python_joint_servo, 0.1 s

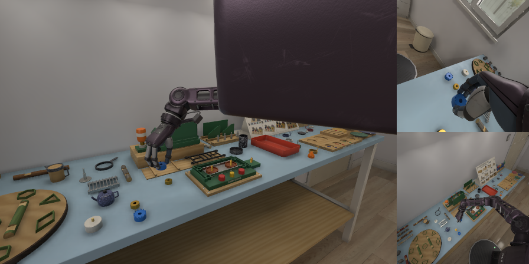R joints 28 51 -39 91 89 -68 -63, 439 -211 102, 0 0 -100, 17 98 0, 23, tips 12 21 104, 20 56 105, 5 57 105, -8 36 47, -18 35 43. Torso joints 752. Base. Camera 63 160 355, 53 -80 -29, -84 -55 -1
arm.servo_j([0.488, 0.892, -0.675, 1.589, 1.546, -1.181, -1.107])
arm.gripper.move(0.023)
arm.move_thumb(0.012, 0.021, 0.104)
arm.move_index(0.020, 0.056, 0.105)
arm.move_middle(0.005, 0.057, 0.105)
arm.move_ring(-0.008, 0.036, 0.047)
arm.move_little(-0.018, 0.035, 0.043)
torso.move(0.752)
base.move(0.000, 0.000, 0.000)

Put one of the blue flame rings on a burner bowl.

arm.servo_j([0.489, 0.891, -0.675, 1.590, 1.545, -1.181, -1.104])
arm.gripper.move(0.008)
arm.move_thumb(0.014, 0.038, 0.099)
arm.move_index(0.018, 0.047, 0.102)
arm.move_middle(0.004, 0.050, 0.102)
arm.move_ring(-0.008, 0.035, 0.047)
base.move(-0.025, -0.048, 0.002)
